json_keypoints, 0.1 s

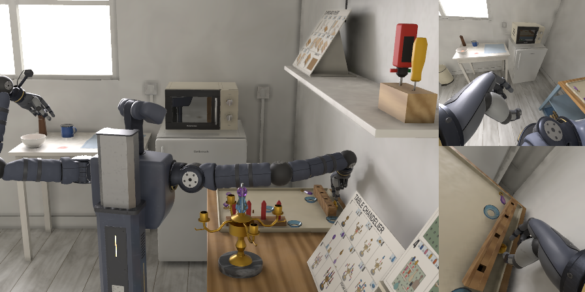R 371 -779 72, 0 -2 -100, 98 18 -1, 19, tips 15 23 124, 16 69 125, 6 44 73, -10 40 65, -22 39 59. L 119 381 416, 17 -62 -77, -97 -26 -1, 27, tips 15 -18 124, 15 -76 125, 6 -44 74, -10 -40 66, -21 -39 59. Base. Camera -1679 -650 829, 95 18 -26, 19 -98 1
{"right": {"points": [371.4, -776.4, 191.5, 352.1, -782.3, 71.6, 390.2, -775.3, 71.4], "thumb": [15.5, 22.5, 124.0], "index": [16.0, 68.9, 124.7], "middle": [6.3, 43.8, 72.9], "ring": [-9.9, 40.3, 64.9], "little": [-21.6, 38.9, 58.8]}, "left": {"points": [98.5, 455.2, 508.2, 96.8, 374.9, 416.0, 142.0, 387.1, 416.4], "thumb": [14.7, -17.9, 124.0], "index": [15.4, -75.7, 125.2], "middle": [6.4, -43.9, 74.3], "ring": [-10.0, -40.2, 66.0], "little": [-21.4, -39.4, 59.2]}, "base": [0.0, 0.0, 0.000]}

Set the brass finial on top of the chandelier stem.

{"right": {"points": [371.3, -776.5, 191.8, 356.0, -781.6, 71.9, 386.1, -776.2, 71.7], "thumb": [15.6, 25.3, 123.6], "index": [15.5, 67.1, 124.4], "middle": [6.3, 43.7, 72.8], "ring": [-9.9, 40.8, 64.8], "little": [-20.9, 38.9, 59.3]}, "left": {"points": [98.4, 455.4, 508.4, 96.6, 375.1, 416.2, 142.0, 387.3, 416.6], "thumb": [14.6, -18.0, 124.0], "index": [15.5, -75.0, 125.2], "middle": [6.4, -43.9, 74.4], "ring": [-10.0, -40.2, 65.4], "little": [-20.7, -39.6, 59.3]}}
